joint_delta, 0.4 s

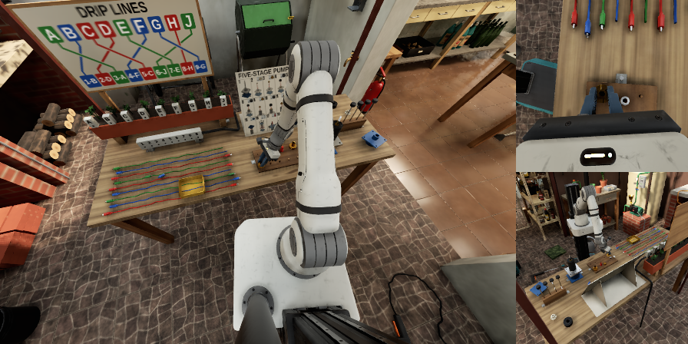R joints -1 49 113 46 37 29, 502 101 40, -15 43 -89, 94 34 0, 19. Torso joints 532. Base. Camera -8 146 788, 52 -3 -85, -5 -100 0

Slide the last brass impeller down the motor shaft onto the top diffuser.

R500492502495504506494
